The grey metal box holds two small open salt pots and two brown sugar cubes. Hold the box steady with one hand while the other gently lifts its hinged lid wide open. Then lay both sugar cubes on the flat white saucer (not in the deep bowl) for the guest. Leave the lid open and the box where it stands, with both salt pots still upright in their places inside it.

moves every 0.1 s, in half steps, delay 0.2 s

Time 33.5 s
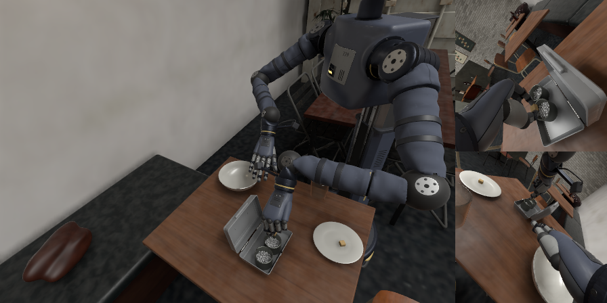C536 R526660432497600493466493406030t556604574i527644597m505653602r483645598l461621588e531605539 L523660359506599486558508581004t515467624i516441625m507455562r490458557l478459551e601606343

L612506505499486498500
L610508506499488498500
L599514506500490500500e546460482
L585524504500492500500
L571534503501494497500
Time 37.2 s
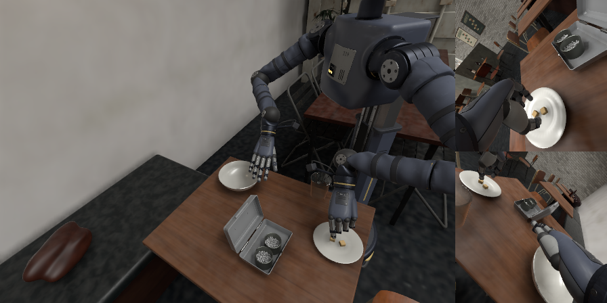C536 R526660432497600493466493406030t556604574i527644597m505653602r483645598l461621588e531604539 L569663361509599487544507589026t515482624i515425625m506456572r490460564l478460557e628589334

L500482500r500500501l501500501
Lr500500501
hold
Ll500501501
hold
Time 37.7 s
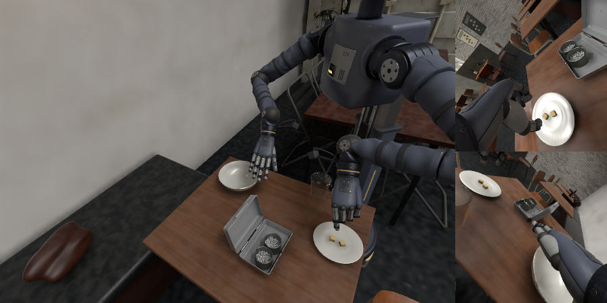C536 R526660432497600493466493406030t556604574i527644597m505653602r483645598l461621588e531604539 L569653361509599487544507589032t515486624i515421625m506456574r490460566l479460559e627583331

hold
hold
hold
hold
hold
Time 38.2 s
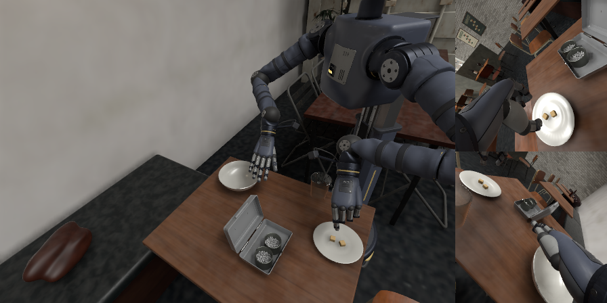C536 R526660432497600493466493406030t556604574i527644597m505653602r483645598l461621588e531604539 L569653361509599487544507589032t515486624i515421625m506456574r490460566l479461560e627583331

hold
hold
hold
hold
hold
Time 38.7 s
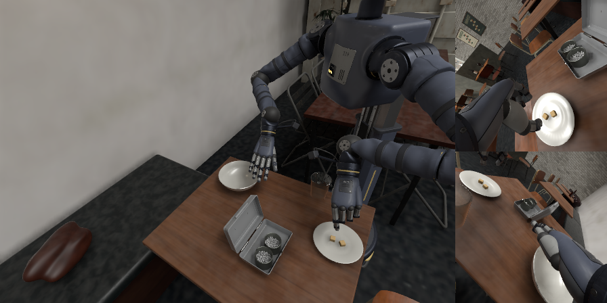C536 R526660432497600493466493406030t556604574i527644597m505653602r483645598l461621588e531604539 L569653361509599487544507589032t515486624i515421625m506456574r490460566l479461560e627583331

done
